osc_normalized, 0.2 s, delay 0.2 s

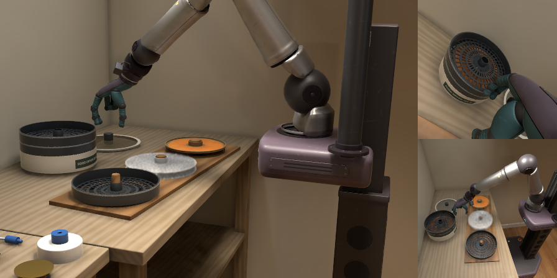R 628 -32 1005, 0 -1 -100, 100 -9 0, 62, tips 15 8 125, 24 85 125, 6 86 126, -10 41 66, -21 39 59. Base. Camera -122 1390 1344, 29 -93 -24, -95 -31 2

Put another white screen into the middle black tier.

[-0.175, -0.030, -0.056, 0.006, 0.000, -0.015, -0.29, 0.000, 0.000, 0.000, 0.000, 0.000, 0.000, 0.000, 0.000, 0.000, 0.000, 0.000, 0.000, 0.000, 0.000, 0.000, 0.000, 0.000, 0.000]
